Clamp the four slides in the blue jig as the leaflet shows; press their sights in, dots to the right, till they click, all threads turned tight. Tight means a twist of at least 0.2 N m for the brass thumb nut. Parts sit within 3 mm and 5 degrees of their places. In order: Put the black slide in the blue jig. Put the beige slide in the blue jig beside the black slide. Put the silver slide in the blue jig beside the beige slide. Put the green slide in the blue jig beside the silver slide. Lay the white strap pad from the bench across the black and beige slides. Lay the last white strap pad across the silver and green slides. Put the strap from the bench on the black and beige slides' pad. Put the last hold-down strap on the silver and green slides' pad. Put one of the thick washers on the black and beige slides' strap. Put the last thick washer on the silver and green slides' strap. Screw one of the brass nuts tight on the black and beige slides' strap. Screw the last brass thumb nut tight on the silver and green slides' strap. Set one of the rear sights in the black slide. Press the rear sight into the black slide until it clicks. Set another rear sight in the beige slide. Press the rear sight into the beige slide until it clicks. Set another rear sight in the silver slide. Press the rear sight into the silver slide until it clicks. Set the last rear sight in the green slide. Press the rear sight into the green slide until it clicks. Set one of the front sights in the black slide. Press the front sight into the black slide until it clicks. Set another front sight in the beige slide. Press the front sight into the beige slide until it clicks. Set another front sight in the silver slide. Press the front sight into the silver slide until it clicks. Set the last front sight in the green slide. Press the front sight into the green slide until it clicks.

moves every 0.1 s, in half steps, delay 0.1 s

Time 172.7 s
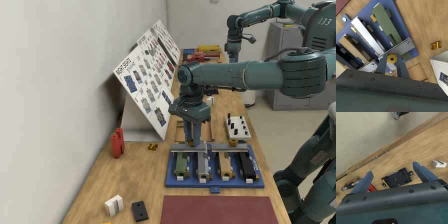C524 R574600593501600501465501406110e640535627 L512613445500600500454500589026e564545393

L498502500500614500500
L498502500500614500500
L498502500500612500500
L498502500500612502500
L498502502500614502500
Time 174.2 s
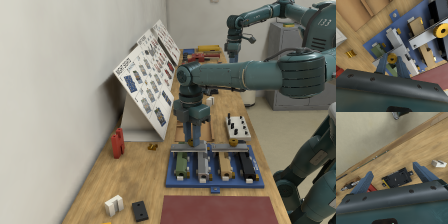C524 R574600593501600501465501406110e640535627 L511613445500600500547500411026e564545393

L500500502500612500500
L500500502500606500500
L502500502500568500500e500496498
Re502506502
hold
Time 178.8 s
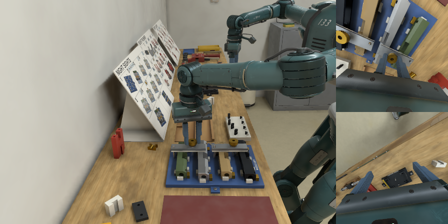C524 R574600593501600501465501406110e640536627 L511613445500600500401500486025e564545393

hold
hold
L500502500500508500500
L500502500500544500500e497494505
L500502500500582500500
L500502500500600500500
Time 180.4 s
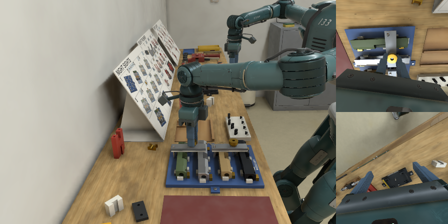C524 R574600593501600501465501406110e640536627 L512614445500600500552500586024e564546393

Re500502500 L498502502500606500500e498496502
L498502502500606500500
L498500502500604500500
L498500502500604500500
L498500502500606500500
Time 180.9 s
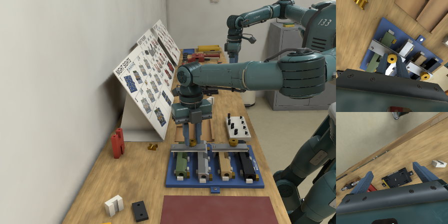C524 R574600593501600501465501406110e640536627 L511614445500600500600500496024e564545393

L500500502500606500500
L500500502500606500500e500496500
L500500502502606500500
L500500502502600500500
L500500502500564500500
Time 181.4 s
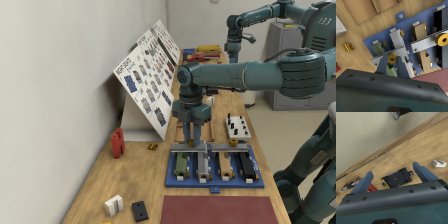C524 R574600593501600501465501406110e640536627 L511614445500600500563500423024e564546393

L500500502500526500500
hold
hold
L500500502500504500510
hold
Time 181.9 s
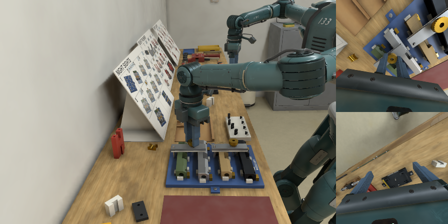C524 R574600593501600501465501406110e640536627 L511614445500600500555500416028e564546393

hold
hold
hold
hold
L500474498
L507452505500504500500
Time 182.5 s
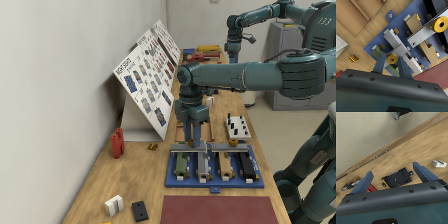C524 R574600593501600501465501406110e640536627 L511612445500600500554500416034e564545393

L537458540500518500500
L568478576500534500487e492482514
Re502500500 L588492597500544500500
L595496601500546500500
L595500603500548500500
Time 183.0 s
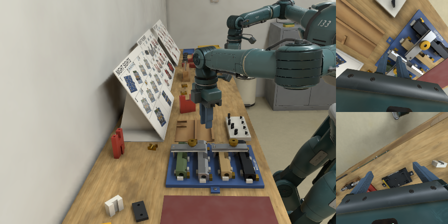C524 R574600594501600501465501406110e640536627 L529605465500600500526500403021e561541397

L592506600500546498500
L580508588500540498500
L564514568500532500500
L540526542500520500500
L518536519
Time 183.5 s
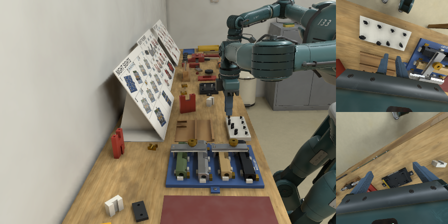C524 R574600594501600501465501406110e640536627 L547609485500600499494499400021e554542411

L505526505502502500500
L500510502
hold
L500500500
L502498498500502500500
L506494485500514500500
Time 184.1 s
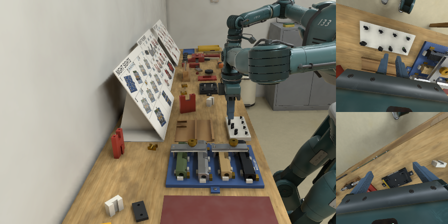C524 R574600593501600501465501406110e640536627 L548612486500600500492500400021e554544412

L511492472500528498500
L517500457500544498500
L521512448500554500500
L516526463500538500500
L506534485
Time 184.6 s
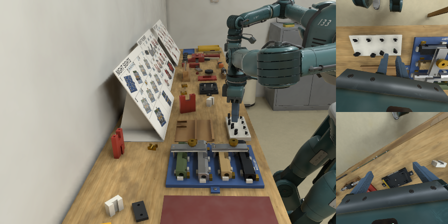C524 R574600593501600501465501406110e640536627 L552613476500600500460500409021e558545402

L500524498
L500510500498500500500
hold
L500500500500500500500
L500500500
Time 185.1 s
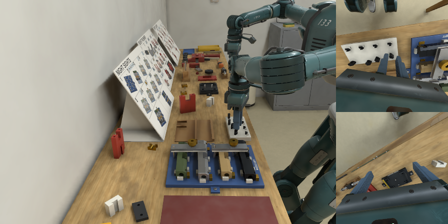C524 R574600593501600501465501406110e640536627 L552617476500600500457500410021e558546402

L500508500
L502518502500502500500
L502520502
L500516500
hold
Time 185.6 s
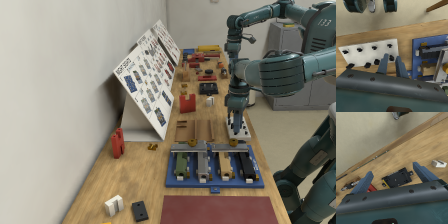C524 R574600593501600501465501406110e640536627 L552621476500600500456500410021e558548403

hold
L500500500
L500500500500500500479
hold
hold
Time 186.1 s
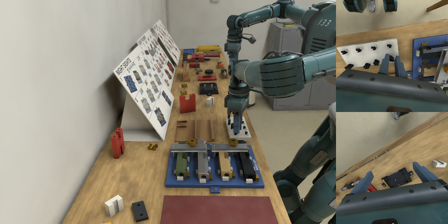C524 R574600593501600501465501406110e640536627 L552621476500600500456500410014e558548403

hold
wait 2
L500482500
L501462496500498500500
L503444479498490500500
L506440454494478501500e522464464
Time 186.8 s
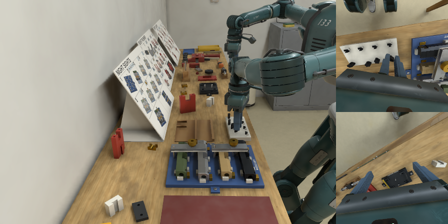C524 R574600594501600501465501406110e640536627 L553614474500600499459499409014e559545400

L511456425490466502500e536470447
L514484406488458502500
L514510414488460502500
L509524436490470502500
L504532467494486501500
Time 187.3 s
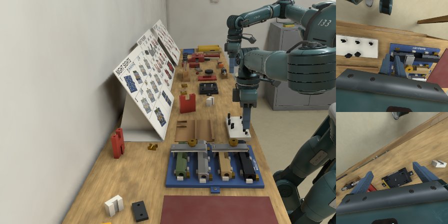C524 R574600593501600501465501406110e640536627 L556611454500600490490490401014e570543386

L502534489498496500500
L500522500
hold
hold
hold
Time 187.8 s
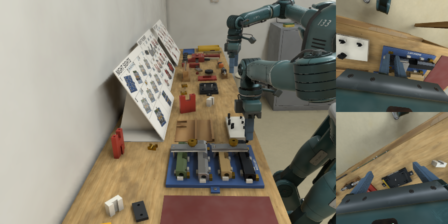C524 R574600593501600501465501406110e640536627 L556615452500599489492489401014e570545386

L500504500
L500508500
L498506502
L499502504
L497500505502500502500
L497500505504500501500
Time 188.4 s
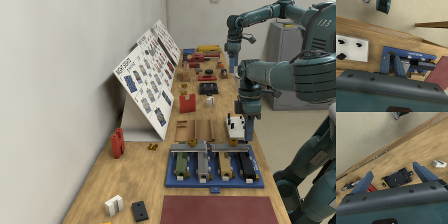C524 R574600593501600501465501406110e640536627 L556616453500599489492489401014e570545386

L497502505508500501500
L496502503512500500500
L496502503514500500500
L496502503514500500500
L498504500
